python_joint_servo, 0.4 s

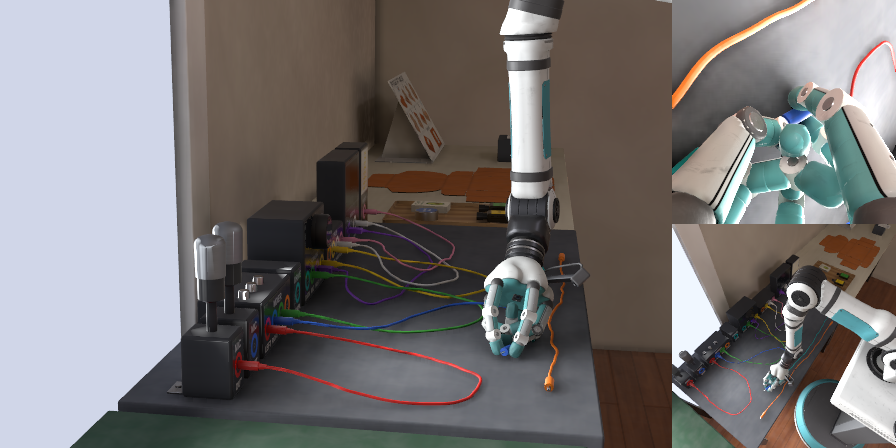R joints -9 66 118 -69 -46 67, 435 229 4, 11 70 -71, 97 7 22, 16, tips 0 12 126, 19 -6 150, 10 16 148, 15 -10 106, 22 8 82. Torso joints 813. Base. Camera 407 1730 519, 18 -96 -21, -98 -19 0
arm.servo_j([-0.151, 1.153, 2.052, -1.210, -0.809, 1.170])
arm.gripper.move(0.016)
arm.move_thumb(0.000, 0.012, 0.126)
arm.move_index(0.019, -0.006, 0.150)
arm.move_middle(0.010, 0.016, 0.148)
arm.move_ring(0.015, -0.010, 0.106)
arm.move_little(0.022, 0.008, 0.082)
torso.move(0.813)
base.move(0.000, 0.000, 0.000)

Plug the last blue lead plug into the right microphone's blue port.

arm.servo_j([-0.157, 1.144, 2.059, -1.205, -0.799, 1.171])
arm.gripper.move(0.024)
arm.move_thumb(0.000, 0.028, 0.101)
arm.move_index(0.009, -0.002, 0.146)
arm.move_middle(0.009, 0.005, 0.141)
arm.move_ring(0.012, -0.017, 0.093)
arm.move_little(0.020, 0.007, 0.094)
